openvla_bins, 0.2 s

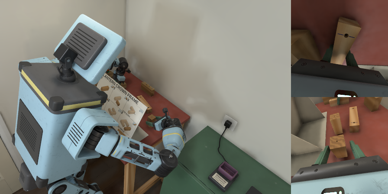R 41 150 1411, -62 -7 78, 74 -39 55, 64. L -226 -75 1685, -31 80 52, 47 60 -65, 37. Base. Camera 1072, 8 -76 -65

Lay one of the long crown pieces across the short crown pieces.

128 128 128 128 128 128 149 131 115 115 128 125 126 64 128 128 128
